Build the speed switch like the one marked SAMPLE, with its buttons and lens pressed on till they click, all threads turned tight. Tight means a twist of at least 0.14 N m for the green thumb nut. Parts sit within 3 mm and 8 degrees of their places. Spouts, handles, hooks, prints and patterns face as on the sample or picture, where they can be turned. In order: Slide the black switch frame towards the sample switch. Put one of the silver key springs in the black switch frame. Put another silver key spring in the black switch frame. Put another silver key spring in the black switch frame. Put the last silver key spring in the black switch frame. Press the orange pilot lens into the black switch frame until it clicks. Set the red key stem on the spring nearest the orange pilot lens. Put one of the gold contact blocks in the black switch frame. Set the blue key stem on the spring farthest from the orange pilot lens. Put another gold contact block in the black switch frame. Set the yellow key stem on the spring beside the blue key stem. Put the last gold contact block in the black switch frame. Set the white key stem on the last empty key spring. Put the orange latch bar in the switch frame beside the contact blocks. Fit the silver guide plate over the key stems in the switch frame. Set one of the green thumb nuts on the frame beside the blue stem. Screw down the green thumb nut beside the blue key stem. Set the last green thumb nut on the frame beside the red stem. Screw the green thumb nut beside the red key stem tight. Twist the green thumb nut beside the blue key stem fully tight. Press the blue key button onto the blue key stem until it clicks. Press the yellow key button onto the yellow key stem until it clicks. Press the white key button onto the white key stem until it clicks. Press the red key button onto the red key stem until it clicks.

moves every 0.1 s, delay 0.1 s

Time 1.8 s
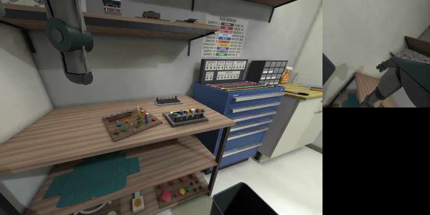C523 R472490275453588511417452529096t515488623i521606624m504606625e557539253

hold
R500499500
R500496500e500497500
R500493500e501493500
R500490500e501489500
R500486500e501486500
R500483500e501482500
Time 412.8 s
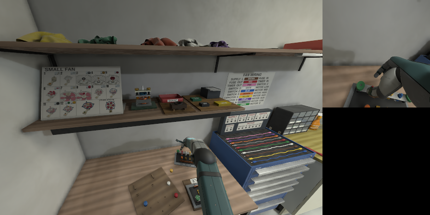C523 R550688452473595513545500590021t514522625i515571625m507544573e547598340

R521500496496490490500
R521500497496490490500
R522500497497490490500
R521500497497489490500
R521500496497489490500
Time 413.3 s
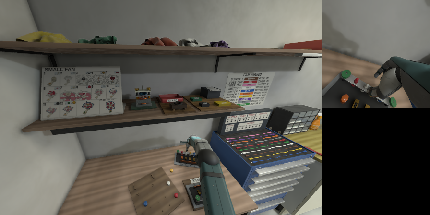C523 R562688450490599503527500596021t514522625i515571625m507544574e552600340

R521499496498489490500
R521499496499489490500
R521500496499489490500
R521500495499489489500
R521500495499489489500
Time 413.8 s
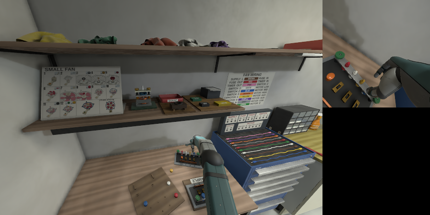C523 R575688447512599500504500600021t514522625i515571625m507544574e557600339

R521500495500489489500
R521502496501490490500
R519511496501492491500
R517520496501493492500
R510523497500496495500
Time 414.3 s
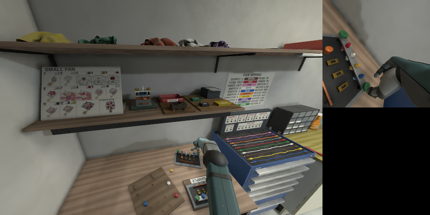C523 R586691446528596504488500599021t514522625i515571625m507544574e560600338

R504521499
R501514500
R500506500
hold
R500500500
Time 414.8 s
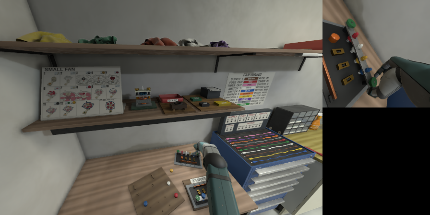C523 R588699445530595504485500599021t514522625i515571625m507544574e561605339

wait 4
Rt501506500i500495500
hold
Rt500506500i500494500
Rt500505500i500494500
Rt500500499i500494500
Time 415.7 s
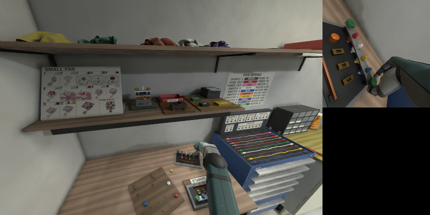C523 R588698445530595504486500599013t515527625i515567626m507544574e561605339

Rt501505499i501495499
Rt501514496i502487496m500500497
Rt502522493i503480492
Rt502523492i503479492m500500497
R501500500500503502500t503523492i504478492m500500497
R502500500500506505500m500500497
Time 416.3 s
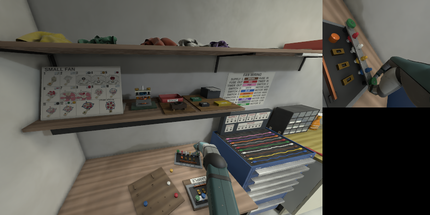C523 R588699445530595504485500599010t514529624i515564625m507544571e561606339

R502500501499509507500m500500497
R502500501499511509500m500500497
R503500500500513510500
R503500500501514510500t506523492m500500497
R503500500501514510500
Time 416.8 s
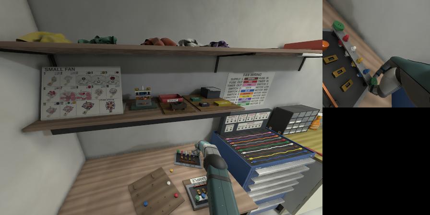C523 R588699445517598500503500600010t512529624i516564625m507544567e562608340

R504500500501514510500i502479492m500500497
R504500499502514510500
R505500499502515510500t509524492m500501498
R506500498503515510500
R506500498503514509500
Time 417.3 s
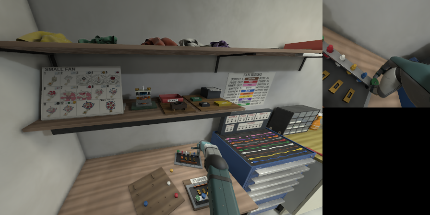C523 R588699445498600501528500596009t512530624i516563625m507544563e563608339

R506501497504514509500
R507501496504514509500
R507501496503511507500
R504501498503508505500
hold
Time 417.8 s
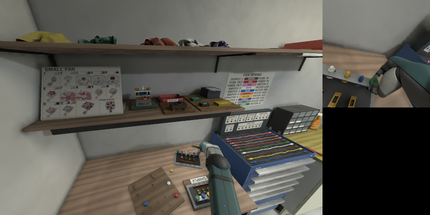C523 R588699445484598510550500587010t514530624i515563625m507545563e564606339

R502500498500502501500t508523493i503480493
hold
hold
R503501498502505503500
R504501497505510507500
